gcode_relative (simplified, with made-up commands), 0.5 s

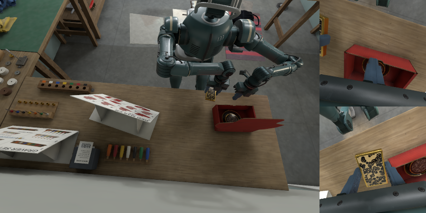R 353 53 131, 8 -2 -100, 21 98 0, 57. L 387 195 127, 14 -14 -98, 0 99 -14, 0. Base. Camera 772 -275 906, -38 1 -93, -2 100 2

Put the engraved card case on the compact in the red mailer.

T1 G91 G1 X0.0 Y0.0 Z0.0 A0.0 B0.0 C0.0 S47.2
M100 (base) 2.2 66.6 0.0
